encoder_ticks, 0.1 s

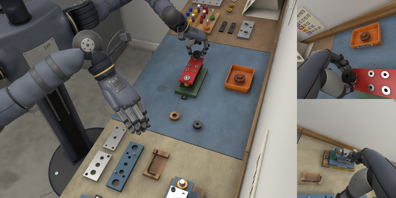R joints 103 10 -76 85 -114 97 -110, 573 37 312, 0 0 -100, 100 0 0, 96, tips 15 -12 123, 21 106 124, 4 106 125, -13 107 122, -28 104 102. L joints 109 102 -110 123 50 -83 79, 392 535 116, -1 0 -100, -56 -83 0, 30, tips 15 -25 124, 24 -69 125, 6 -70 125, -10 -40 58, -21 -40 53. Torso joints 712. Camera 1002 -218 915, -54 40 -74, 68 73 -10
3222,2162,1183,3012,748,3147,800,96,15,-12,123,21,106,124,4,106,125,-13,107,122,-28,104,102,3288,3204,791,3442,2614,1102,2948,30,15,-25,124,24,-69,125,6,-70,125,-10,-40,58,-21,-40,53,712

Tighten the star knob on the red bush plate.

3222,2163,1183,3012,747,3146,800,96,15,-12,123,21,106,124,4,106,125,-13,107,122,-28,104,102,3263,3284,834,3423,2713,1299,2598,15,15,-39,121,23,-63,124,6,-63,123,-10,-41,57,-21,-41,52,712
